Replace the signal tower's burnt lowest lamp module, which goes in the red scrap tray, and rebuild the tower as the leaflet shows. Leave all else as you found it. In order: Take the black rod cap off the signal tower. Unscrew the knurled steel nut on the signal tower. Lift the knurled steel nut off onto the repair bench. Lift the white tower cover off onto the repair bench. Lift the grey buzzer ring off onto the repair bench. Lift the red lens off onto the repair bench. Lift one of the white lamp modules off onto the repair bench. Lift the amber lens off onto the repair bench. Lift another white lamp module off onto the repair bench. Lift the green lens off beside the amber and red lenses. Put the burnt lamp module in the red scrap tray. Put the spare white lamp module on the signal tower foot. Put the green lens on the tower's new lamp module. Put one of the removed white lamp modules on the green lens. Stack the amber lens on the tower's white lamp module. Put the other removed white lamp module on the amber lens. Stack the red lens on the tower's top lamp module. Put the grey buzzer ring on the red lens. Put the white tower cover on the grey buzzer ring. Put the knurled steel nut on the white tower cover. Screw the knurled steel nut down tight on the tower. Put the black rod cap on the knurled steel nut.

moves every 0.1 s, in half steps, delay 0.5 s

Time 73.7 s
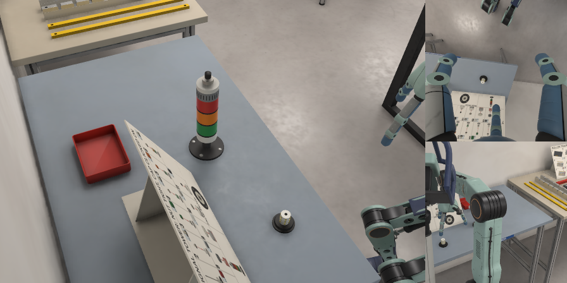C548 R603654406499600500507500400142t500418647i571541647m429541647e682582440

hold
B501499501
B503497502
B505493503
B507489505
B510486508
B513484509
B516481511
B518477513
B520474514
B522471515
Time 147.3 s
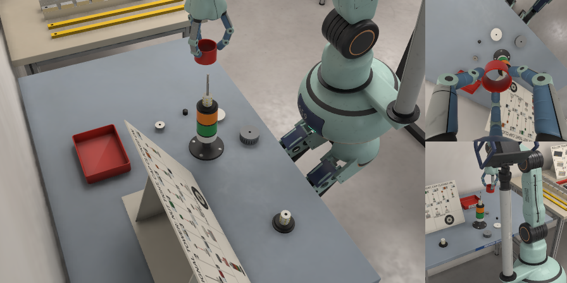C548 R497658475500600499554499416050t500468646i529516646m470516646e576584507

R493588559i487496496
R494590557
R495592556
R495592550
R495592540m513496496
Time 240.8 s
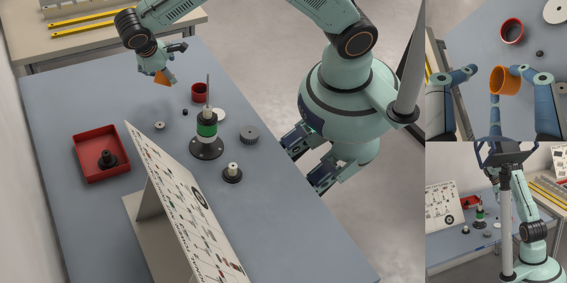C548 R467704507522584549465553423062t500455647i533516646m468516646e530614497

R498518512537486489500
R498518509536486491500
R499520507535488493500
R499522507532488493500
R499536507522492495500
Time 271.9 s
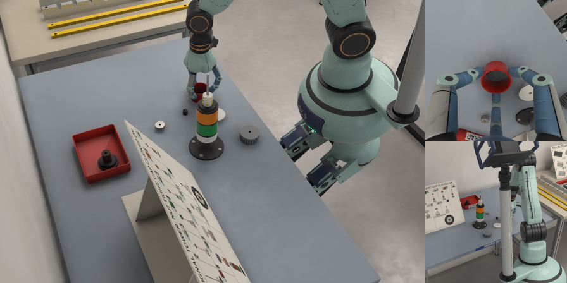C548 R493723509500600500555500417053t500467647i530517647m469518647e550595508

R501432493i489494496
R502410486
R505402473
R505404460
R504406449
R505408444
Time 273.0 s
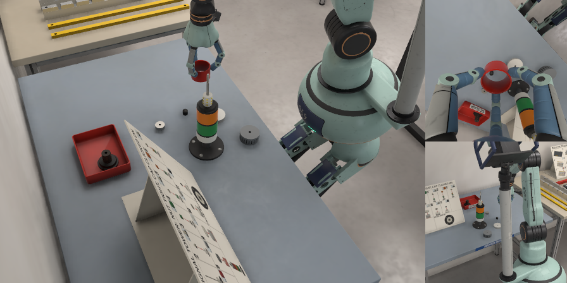C548 R494693500499600500555501416050t500468647i528517646m470517646e568587508

R507420433
R508432421
R509448414
R508474418
R508500431
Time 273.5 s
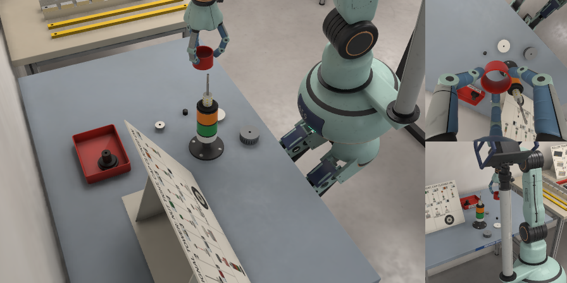C548 R496669484499600501555501416050t500468647i528517646m470517646e576584508

R504514454
R502518478
R501510493498500499500i489494497m512495497
hold
hold
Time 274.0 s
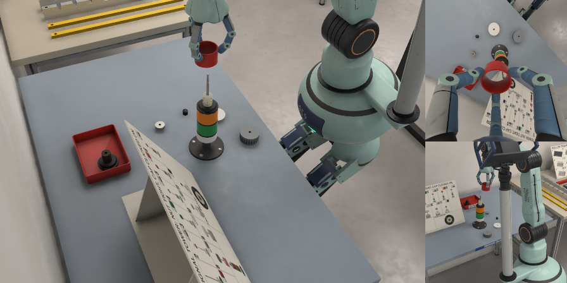C548 R498653463499600501555501416050t500468647i528517646m470517646e573585505

R500522503499500502500
R503548503
R502574501499500502500
R500590500
R500582500
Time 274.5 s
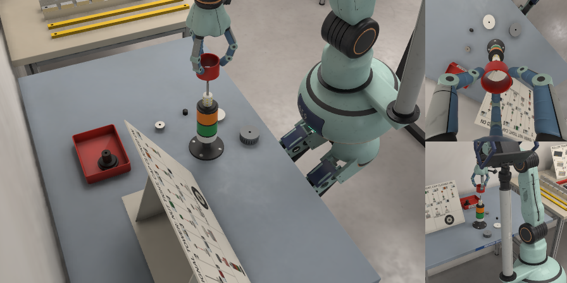C548 R499656457500600500555500416051t500468647i529517646m470517646e571586503

R500564500
R502544501
R502526501
R502518501
R500512500
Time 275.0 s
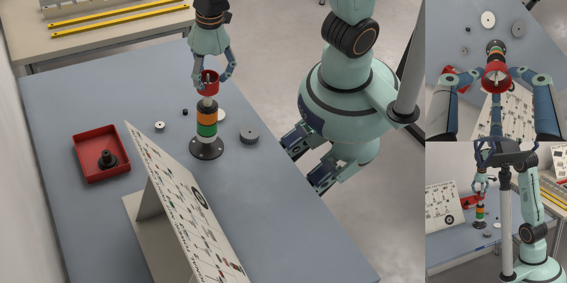C548 R499671457499600499555500416051t500468647i529517647m471517646e570587502

hold
hold
R500500500
hold
hold
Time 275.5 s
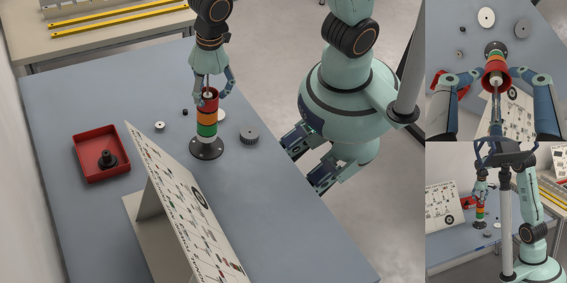C548 R499682457499600499555500416051t500468647i529517647m471517646e567588501

hold
Rt500505498i493497498m507496498
R500502500t500501500i499499500m501499500
Rt500498500i502501500m499501500
R500498500t500496500i503502500m497502500
R500484500t500492500i506503500m494503500
R504468501i505503500m494503500
R523466506t500496500i503502500m497501500
R548474514
R564498520m501500500
R572528523
R564558520
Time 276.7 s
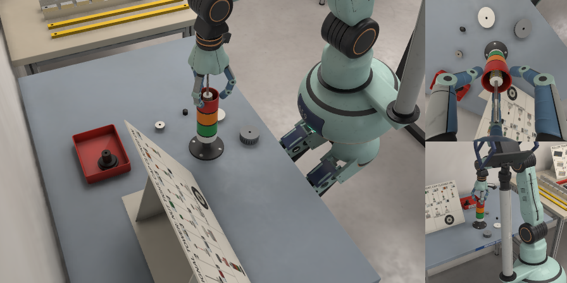C548 R499681457499600499555500416059t500463647i532519647m467519647e568588501

R554578516501500498500
R545588514
R541592513501500498500
R538592514
R535592511
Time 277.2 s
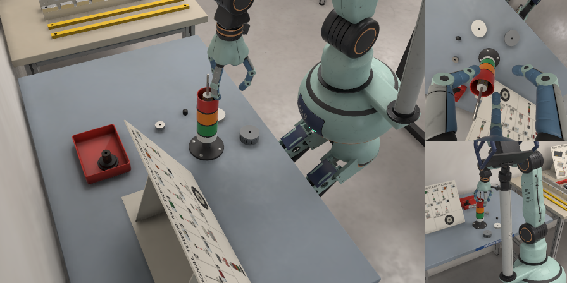C548 R512679461498600499555500416065t500460647i535520647m465521647e578584507

R528580507
R519564505
R510544503
R503528503
R502514501
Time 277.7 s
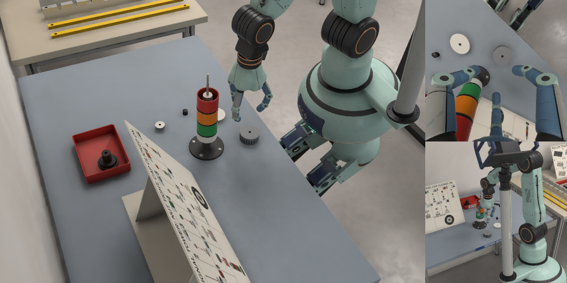C548 R523700465499600500555500416065t500460647i535521647m465521647e576584506

hold
hold
hold
R502512501
R503524500
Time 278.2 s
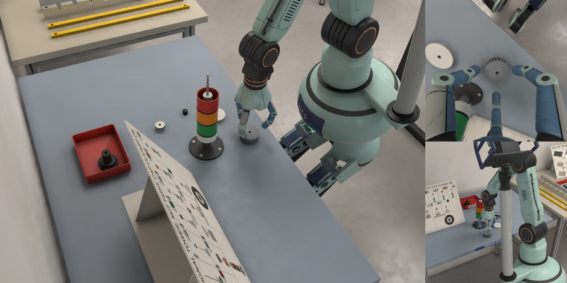C548 R529719466500600500555500416065t500460647i535521647m465521647e569587500

R501530498
R501526498
R502520501
R502514501
hold
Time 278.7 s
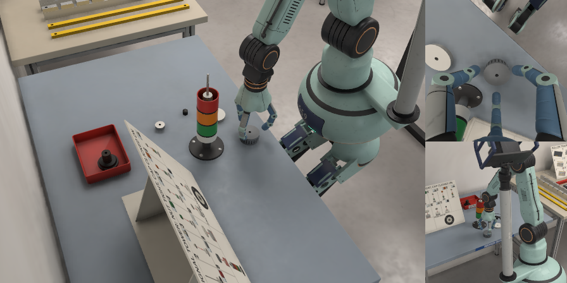C548 R529721466500600500555500416065t500460647i535521647m465521647e568588499

hold
hold
Rt500505500i496497500m504497500
hold
Rt500505500i496497500m504497500
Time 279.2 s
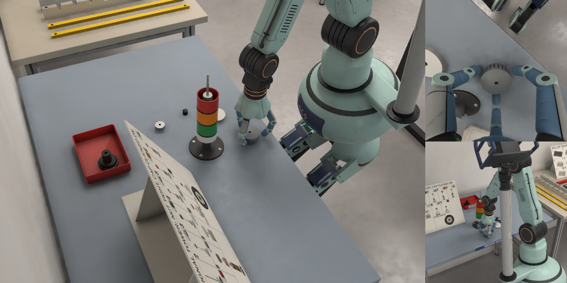C548 R529727466500600500555500416065t500460647i535521647m465521647e564590496

Rt500505500i496497500m504497500
Rt500505500i496498500m504498500
Rt500505500i495498500m505498500
Rt500501500i498499500m501500500
Rt500503499i495497499m504497499
Rt500507498i491495497m509495497
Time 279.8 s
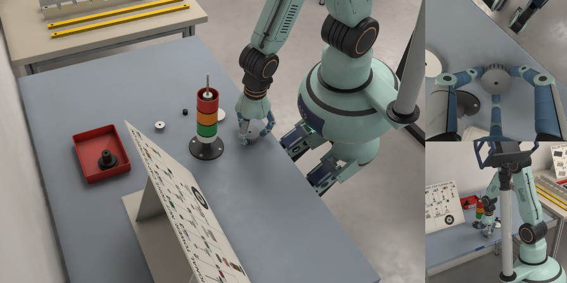C548 R529727466500600500555500416056t500465647i531518647m469518647e564590496

Rt500509497i488493496m512493496
R500490500t500509497
R500470500
R498442499i489493496
R494414498
R488400495
R482396493501500498500
R475394492
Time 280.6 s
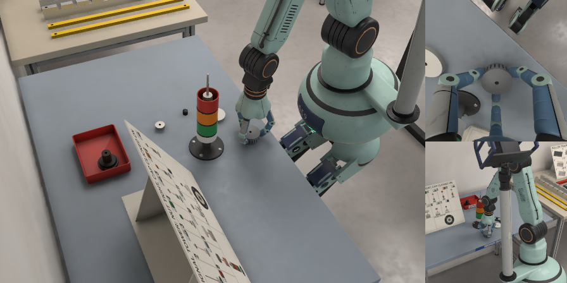C548 R529726466500600500555500416048t500469646i528516647m472516647e564590496

R471392491
R471396491
R469394490
R465396489
R463398488
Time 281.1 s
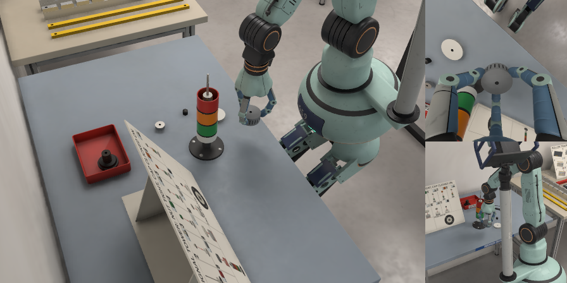C548 R527703466499600500555500416048t500469646i528516647m472516647e578584507

R453406484
R437418482
R427448478
R425482477
R440504481
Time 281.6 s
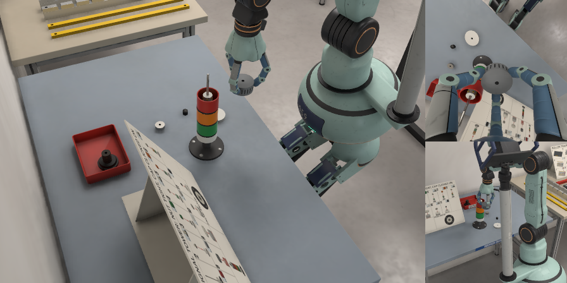C548 R519674463500600500555500416048t500469646i528516647m472516647e585582512

R466516490
R485516496499500502500
hold
hold
hold
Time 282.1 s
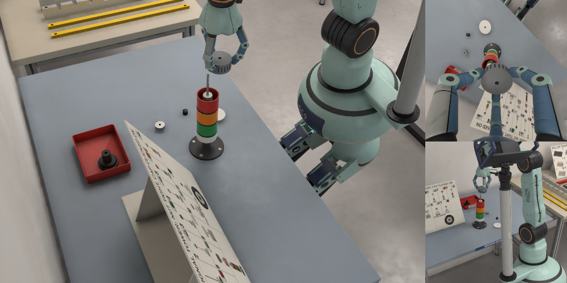C548 R503656458500600501555500416048t500469646i528516647m472516647e575585505

R499500502
R499502502498500499500
R497504500
R499508502498500499500
R500510500
R500510500
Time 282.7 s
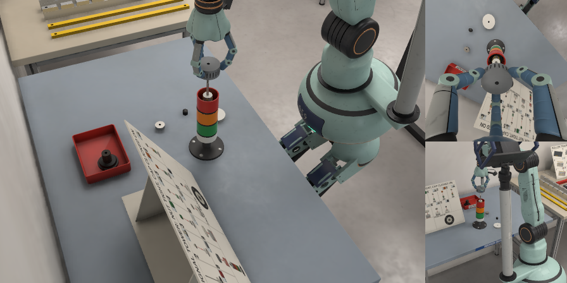C548 R499659457500600500555500416048t500469646i528516647m472516647e571586503

R500510500
R500512500
R500512500
R500510500
R500510500
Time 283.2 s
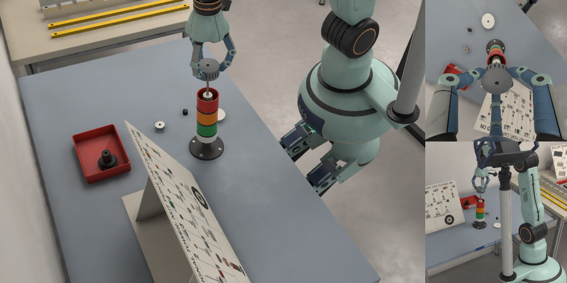C548 R498661457501600499555499416048t500469646i528516647m472516647e571586503

R500510500
R500510500
R500510500
R500510500
R500510500
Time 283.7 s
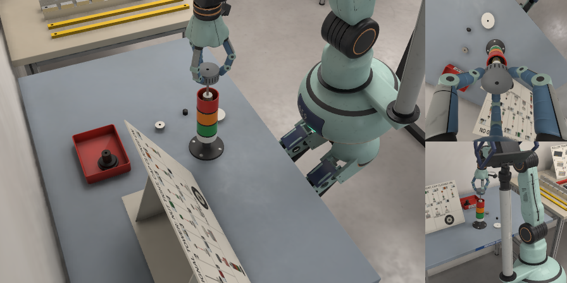C548 R498663457501600499555499416048t500469646i528516647m472516647e570587503

R500510500
R500510500
R500510500
R500510500
R500510500
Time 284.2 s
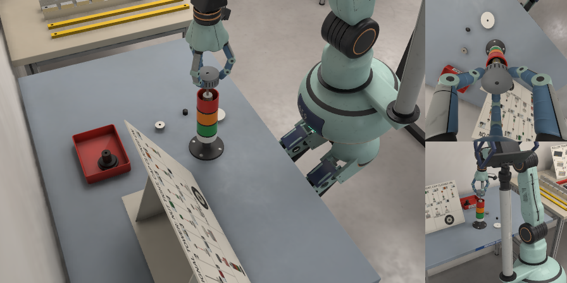C548 R498666457501600499555499416048t500469646i528516647m472516647e570587502

R500510500
R500510500
R500512500
R500512500
R500510500m512495496
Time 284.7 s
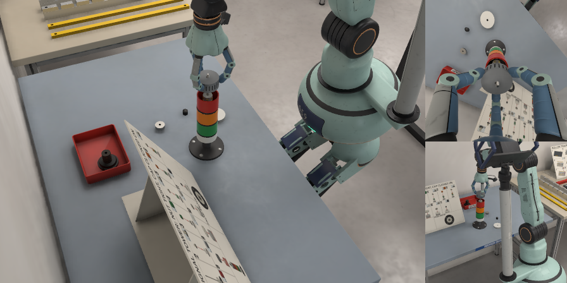C548 R498669457501600499555499416048t500469646i528516647m472516647e569587502

R500510500
R500510500
R500510500
R500510500
R500510500
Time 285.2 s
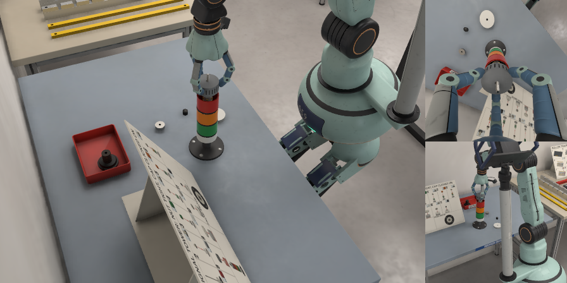C548 R498672457501600499555499416048t500469646i528516647m472516647e569587502

R500510500
R500508500
hold
hold
R500502500t500505499i491495497m508495498
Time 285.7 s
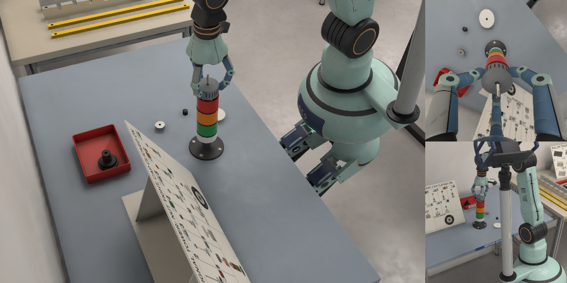C548 R498675457501600499555499416048t500469646i528516647m472517646e568588501

Rt500502499i497498499m503498499
Rt500499500i501500500m499501500
R500498500t500497500i503502500m497502500
R500484500t500495500i504502500m496503500
R499468504t500491500i506504500m493503500
R486466523t500494500i504503500m495502500
R473474542m497501500
R470500555
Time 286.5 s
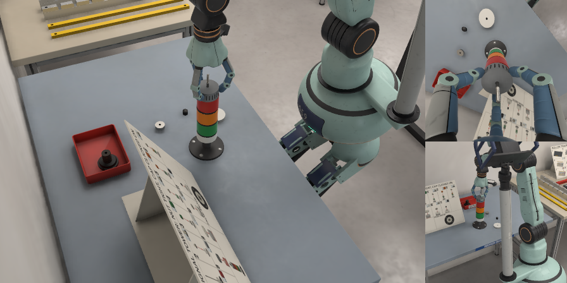C548 R498677457501600499555499416051t500468646i530517647m471517647e568588501

R480528561
R497558557
R512578551502500501500
R522586542
R527588536
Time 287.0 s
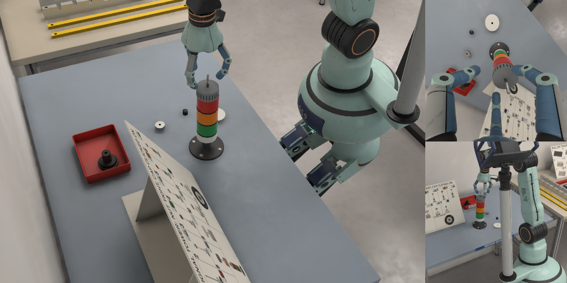C548 R495670463501600499555498416065t500460646i535520647m465520647e569587502

R530592536502500501500
R529588534
R529590534
R526588532502500501500
R519578524
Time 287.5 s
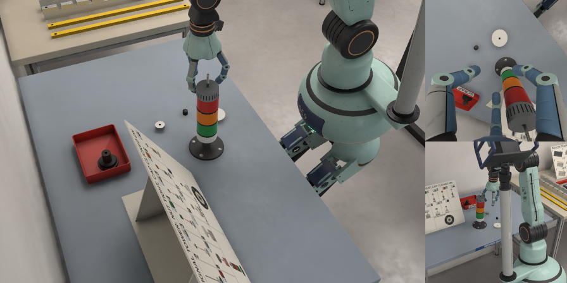C548 R496689477501600499555499416065t500460646i535520647m465520647e568587504

R514564517
R508546509
R505528504
R503512500
hold
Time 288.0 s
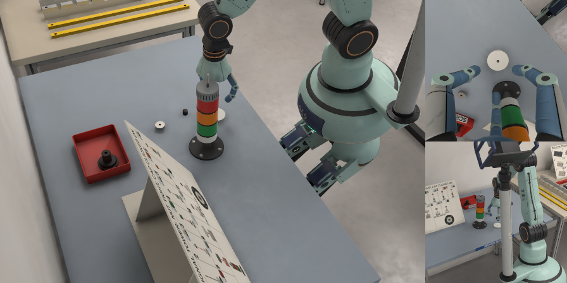C548 R503713486500600500555499417065t500460646i535520647m465520647e562589504

R500500500
hold
R500502500
R501514498
R504528498
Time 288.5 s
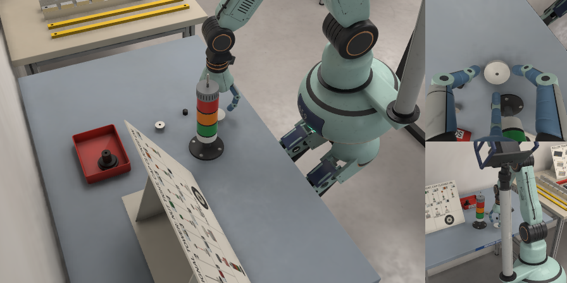C548 R505722487500600500555500417065t500460646i535520647m465520647e557592502

R504528498
R501520498
R500510500
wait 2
Rt500504500i495497500m504497500
hold
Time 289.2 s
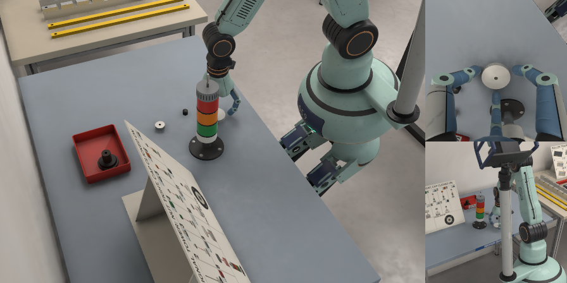C548 R505726487500600500555500417065t500460646i535520647m465520647e554594501

Rt500504500m504497500
Rt500504500i495497500m504498500
Rt500504500i495497500m504498500
Rt500504500m504498500
Rt500499500i499500500m501500500
Rt500503499i495497498m505497498
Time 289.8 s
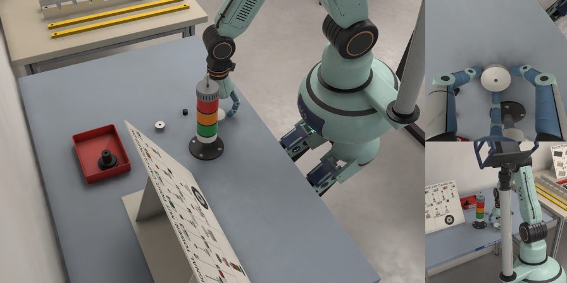C548 R505728487500600500555500417059t500463646i532519647m467519647e553594501

Rt500506498i491495496m509495497
Rt500509497i488493495m511494496
R500498500t500509498i489494496
R500480500m511495497
R500458500
R500428500
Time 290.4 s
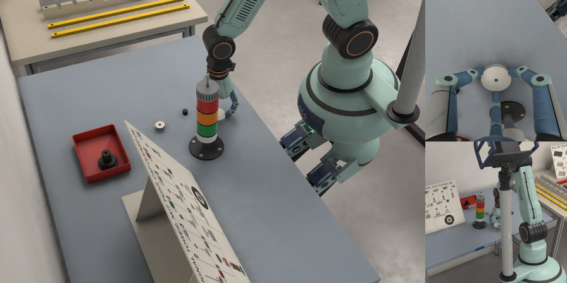C548 R505728487500600500555500417051t500466646i528516647m471517647e553594501

R498404499
R497394495
R496390489
R496392483
R495394478
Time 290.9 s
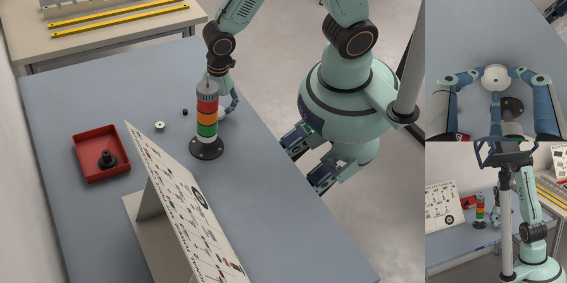C548 R505724487500600500555500417049t500467646i527516646m472516646e556592502

R493396471
R491394464
R489400460
R488402451
R486414439
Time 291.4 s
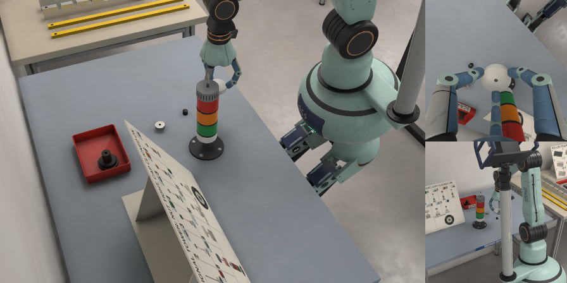C548 R505695485499600500555500416048t500467646i527516646m472516646e574585507

R483434426
R481464422
R484496429
R488512451
R495518475
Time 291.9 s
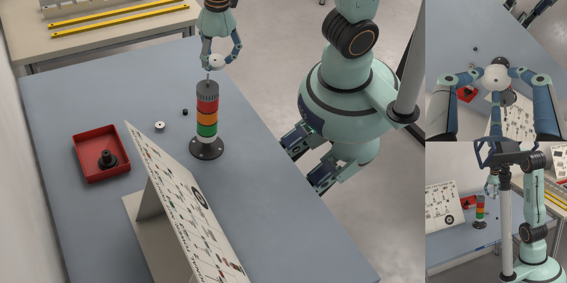C548 R503667475499600500555500416048t500467646i527516646m472516646e580583509

R498512490
hold
hold
hold
Ri490493497
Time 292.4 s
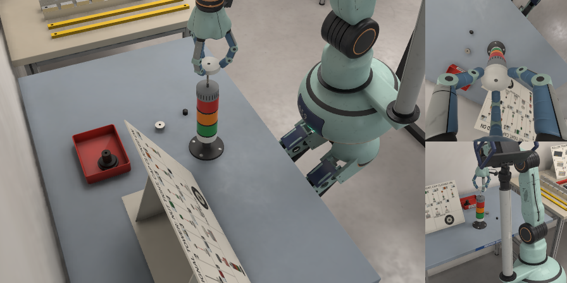C548 R499659458500600501555501416048t500467646i527516646m472516646e572586503

R499502502
R499504502
R500508500
R500510500
R500512500
R500512500
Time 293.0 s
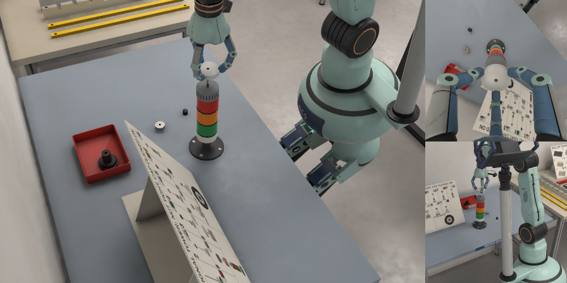C548 R499661457500600500555500416048t500467646i527516646m472516646e571586503

R500512500
R500510500
R500510500
R500512500
R500512500
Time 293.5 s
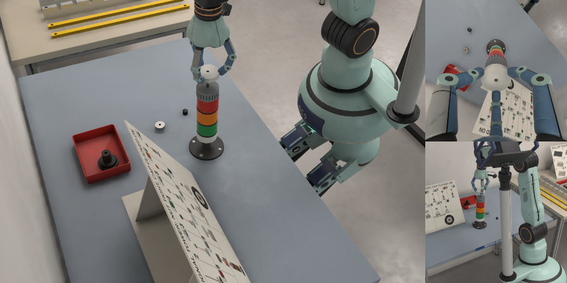C548 R499663457500600500555500416049t500467646i528515646m472516646e570586503

R500510500
R500510500
R500510500
R500510500
R500512500
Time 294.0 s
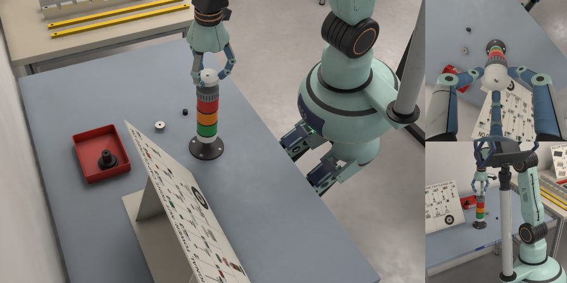C548 R499667457500600500555500416049t500467646i528515646m472516646e570587502

R502512501
R502510501
R500510500
R500508500
R500504500
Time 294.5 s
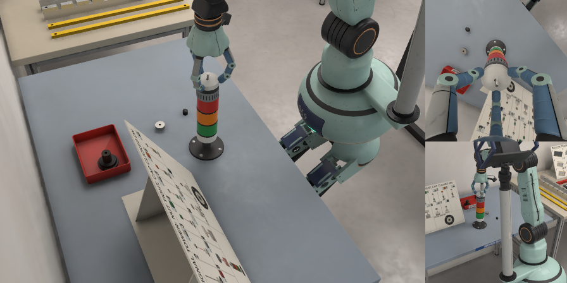C548 R499669457500600500555500416049t500467646i528515646m472516646e569587502

hold
hold
Rt500504499i494497499m505497499
Rt500501500i499500500m501500500
Rt500498500i502501500m498501500
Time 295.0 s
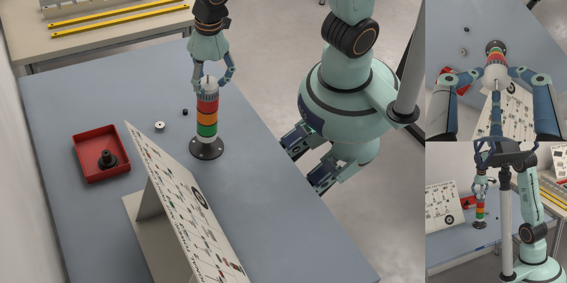C548 R499672457500600500555500416048t500467646i528515646m472516646e569587502

R500498500t500496500i504502500m496502500
R499486502t500493500i507504500m494503500
R495472506t500494500m494503500
R480472527i504503500m496502500
R465484549t500499500i501501500
R452514554500498500500
R446546549502496501500
R445570535502490501500
R448582522500486500500
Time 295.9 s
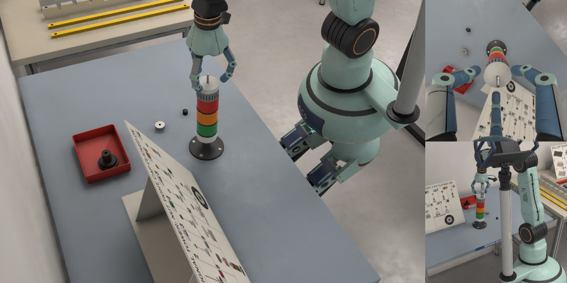C548 R498668458500600500555500416064t500460646i535519647m466520646e570587502

R450588513500484500500
R453592510502484501500
R454590509500484503500
R452590507499482502500
R452594507499482502500
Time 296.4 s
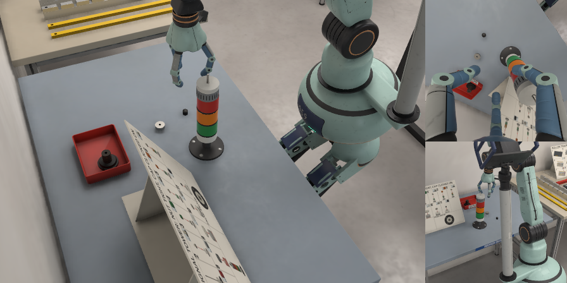C548 R484678470500600500559500419065t500460646i535520647m465520646e562590502

R458594507500484503500
R468582504500490503500
R477566502
R486548501
R494528501
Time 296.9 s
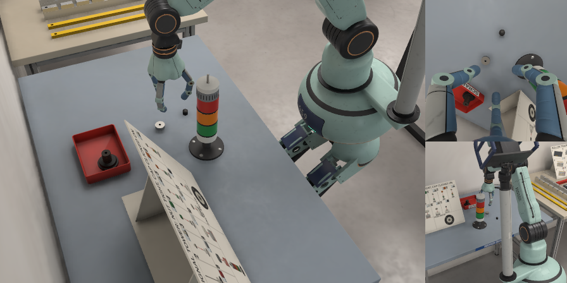C548 R471703473501600500571499430065t500460646i535520647m465520646e546600498

R500514500
R503504500500500500500
hold
hold
R500516503t500505500i495498500m504498500
